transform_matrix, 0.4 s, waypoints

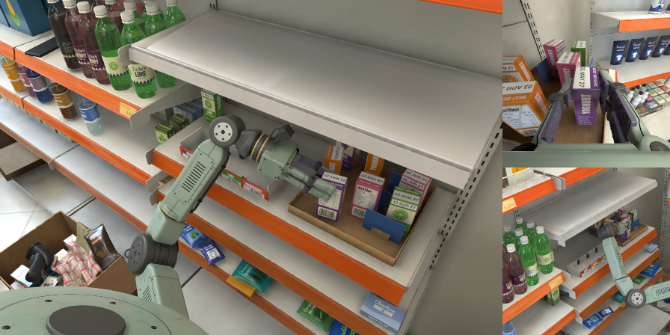R 652 -186 864, -20 -93 -30, -98 21 0, 37. Base. Camera 70 -172 1417, 72 19 -67, 22 -97 -4
matrix: -0.063 -0.977 -0.205 0.652 -0.289 0.214 -0.933 -0.186 0.955 0.000 -0.295 0.864; gripper: 0.037
base: 0.000 0.000 0.000

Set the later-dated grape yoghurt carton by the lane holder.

matrix: 0.008 -0.999 0.032 0.662 -0.282 -0.032 -0.959 -0.167 0.959 -0.001 -0.283 0.884; gripper: 0.035
